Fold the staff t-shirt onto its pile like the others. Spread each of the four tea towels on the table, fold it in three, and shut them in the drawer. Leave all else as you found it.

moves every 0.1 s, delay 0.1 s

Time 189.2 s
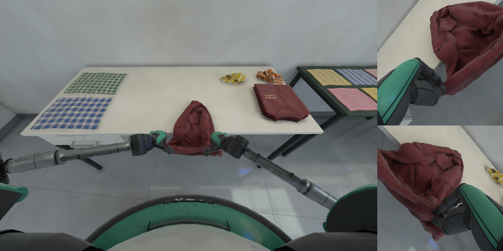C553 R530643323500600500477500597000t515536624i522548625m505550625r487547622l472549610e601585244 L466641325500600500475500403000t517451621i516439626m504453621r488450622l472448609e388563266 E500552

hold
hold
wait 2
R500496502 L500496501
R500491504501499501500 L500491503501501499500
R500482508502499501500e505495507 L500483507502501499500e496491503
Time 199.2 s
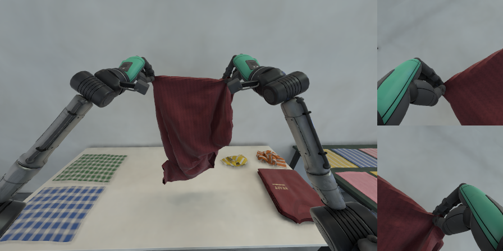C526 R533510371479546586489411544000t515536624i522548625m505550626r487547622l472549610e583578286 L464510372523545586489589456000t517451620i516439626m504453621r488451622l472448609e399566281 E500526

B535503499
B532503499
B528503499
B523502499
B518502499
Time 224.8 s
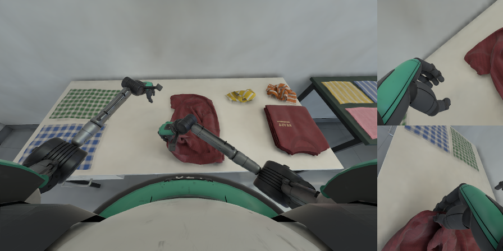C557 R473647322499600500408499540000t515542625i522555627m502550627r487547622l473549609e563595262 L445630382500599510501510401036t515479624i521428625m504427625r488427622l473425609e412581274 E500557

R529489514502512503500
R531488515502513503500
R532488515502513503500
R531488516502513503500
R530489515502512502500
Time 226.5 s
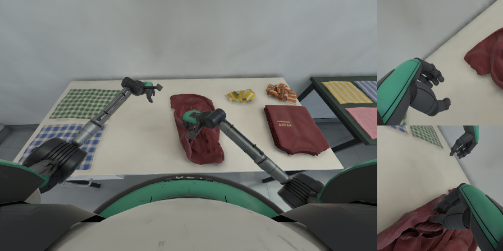C557 R498637335493599507429490569000t515542625i522555627m502550626r487547622l473549609e577595254 L445630382500599510500510401036t515479624i521428625m504427625r488427622l473425609e412581274 E500557

Re500509501 Le497506501
Re501508502 Le498507501
Re501509502 Le497508501
Re501511502 Le497509501
Re501513503 L500498500e496511502
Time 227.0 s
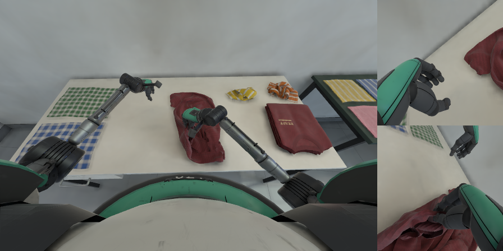C557 R498633335493599507429490569000t515542625i522555627m502550626r487547622l473549609e577594254 L445625382500599510501510401036t515479624i521428625m504427625r488427622l473425609e411579274 E500557

Re501514504 Le496512502
Re501515504 Le496513503
R500498500e501516505 Le496514503
Re501518506 Le496515503
Re501519507 L500499500e496517504
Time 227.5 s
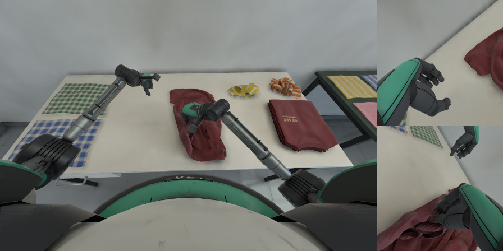C558 R498623334493599507429490569000t515542625i522555627m502550626r487547622l473549609e577594256 L445616381500599510501510401036t515479624i521428625m504427625r488427622l473425609e409578275 E500557

Re500520507 Le496517505
Re500521508 Le496517505
Re500521509 Le496518506
Re499521510 Le496518506
R500499499e499521510 Le497518507
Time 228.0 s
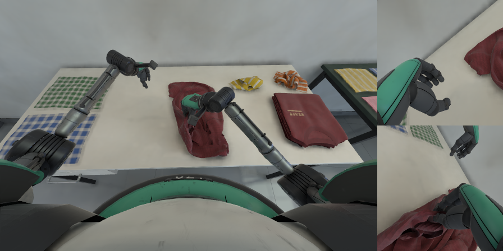C559 R498611332493599507429490569000t515542625i522555627m502550626r487547622l473549609e577593258 L445604379500599510501510401036t515479624i521428625m504427625r488427622l473425609e407575275 E500557

Re498521510 L500498500e497518507
Re498521511 Le497518507
R500499500e497521512 Le497517508
Re497521513 Le497517508
Re497521513 Le498518509
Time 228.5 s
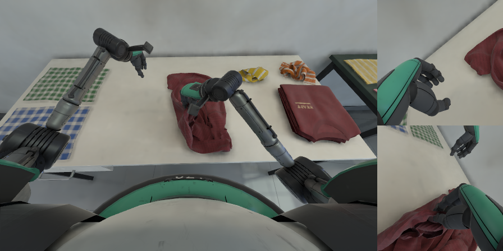C560 R498600329493599507429490569000t515542625i522555627m502550626r487547622l473549609e577590260 L445592377500599510501510401036t515479624i521428625m504427625r488427622l473425609e405571275 E500557

Re496521514 Le498518509
Re496521515 Le498518510
Re495521516 Le498518510
R500500499e494521516 Le498518511
Re494520517 Le499518511
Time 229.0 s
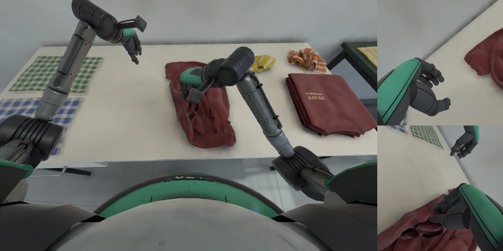C563 R498586324492599507429490569000t515542625i522555627m502550626r487547622l473549609e574589264 L445578372500599510500510401036t515479624i521428625m504427625r488427622l473425609e404568277 E500557

Re494520518 L500500500e499517511
Re493519519 Le499517512
R500500500e492519519 Le499517512
Re491519520 L500500500e500517513
Re491518521 Le500517513
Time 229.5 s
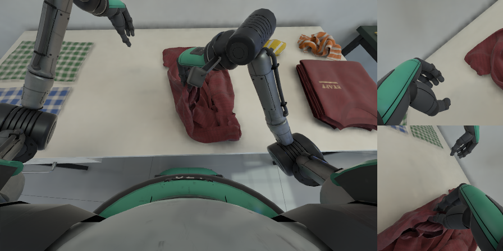C566 R498573319492599507429490569000t515542625i522555627m502550626r487547622l473549609e570586268 L445565367500599510501510401036t515479624i521428625m504427625r488427622l473425609e404564278 E500557

R500500500e490518521 Le500517514
Re489517522 Le501516514
R500501500e490515519 L500500500e501515513
Re492512517 Le501512511
Re493509514 Le501510509
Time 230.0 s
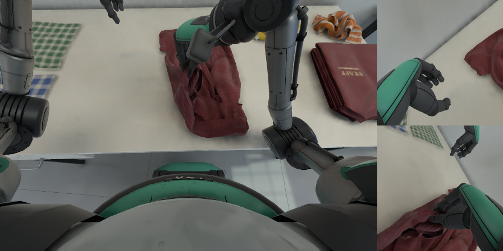C569 R498560314492599507428490569000t515542625i522555627m502550626r487547622l473549609e565581273 L445553362500599510500510401036t515479624i521428625m504427625r488427622l473425609e404559279 E500557

Re494508512 L500501500e501509508
Re494507511 Le501508507
Re495506509 L500502500
R500501500
Re497504505 Le500504503
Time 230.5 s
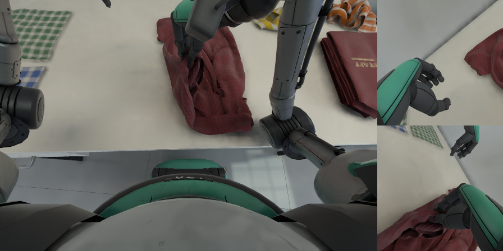C571 R498554312492599507428490569000t515542625i522555627m502550626r487547622l473549609e563578276 L445547359500599510501510401036t515479624i521428625m504427625r488427622l473425609e404556280 E500557

hold
hold
hold
hold
hold
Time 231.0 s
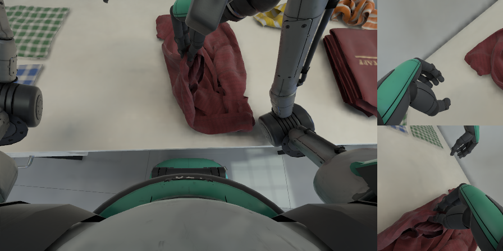C571 R498553311492599507428490569000t515542625i522555627m502550626r487547622l473549609e562578276 L445546359500599510501510401036t515479624i521428625m504427625r488427622l473425609e404556280 E500557

E500489
E500464
E500433
E500411
E500409
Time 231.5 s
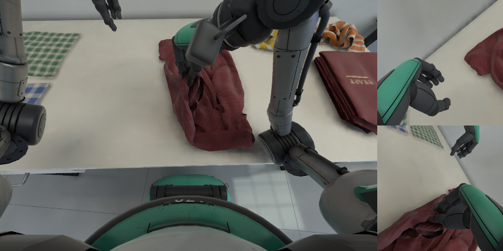C559 R498557307492599507428490569000t515542625i522555627m502550626r487547622l473549609e562581272 L445549355500599510501510401036t515479624i521428625m504427625r488427622l473425609e404559276 E500546

E500429
hold
hold
hold
hold
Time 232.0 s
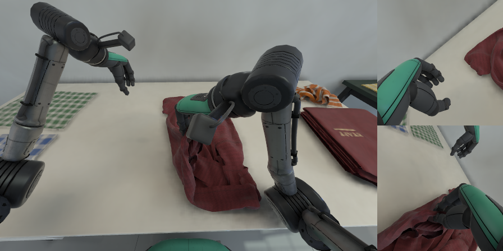C545 R498561303492599507428490569000t515542625i522555627m502550626r487547622l473549609e562586268 L445554351500599510501510401036t515479624i521428625m504427625r488427622l473425609e404564272 E500532

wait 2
L501500501
L503502504
L506504509500499500500
L512509518499498500500
L517514526499496500500
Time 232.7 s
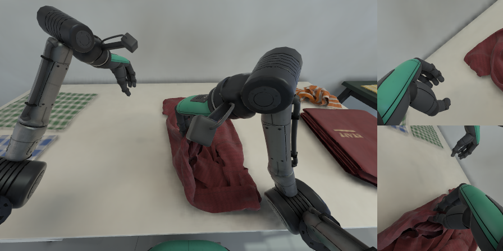C545 R498562303492599507428490569000t515542625i522555627m502550626r487547622l473549609e562586268 L447555353500599510502510401036t515479624i521428625m504427625r488427622l473425609e407564274 E500531

L522519533498495500500
L523522536498495500500
L523525537499495500500
L521528536499495500500
L519530535499495500500
